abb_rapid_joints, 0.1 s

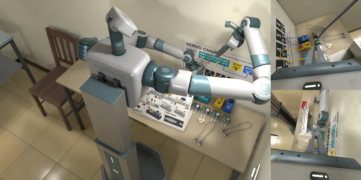R joints 83 75 -59 111 118 -96 -48, 481 -375 539, 0 45 -90, 100 0 0, 14. L joints 67 -8 -97 73 85 -44 -26, 496 -333 198, -12 -61 -78, -98 20 -1, 14. Torso joints 926. Base. Camera -666 -629 1528, 52 40 -75, 53 -84 -8
T_ROB_R: MoveAbsJ [82.6,75.1,-59.1,111.2,117.7,-95.5,-47.7], vmax, fine, tool0;
T_ROB_R: g_MoveTo 13.8;
T_ROB_L: MoveAbsJ [67.3,-7.6,-97.3,72.9,84.6,-43.7,-25.8], vmax, fine, tool0;
T_ROB_L: g_MoveTo 13.9;
Set_torso [925.7];
Set_base [0.0,0.0,0.0];

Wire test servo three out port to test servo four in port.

T_ROB_R: MoveAbsJ [75.7,79.7,-60.8,113.8,116.2,-88.3,-53.3], vmax, fine, tool0;
T_ROB_R: g_MoveTo 0.0;
T_ROB_L: MoveAbsJ [66.5,-6.5,-99.0,74.8,81.1,-42.1,-20.4], vmax, fine, tool0;
T_ROB_L: g_MoveTo 0.3;
Set_base [0.0,0.1,0.0];
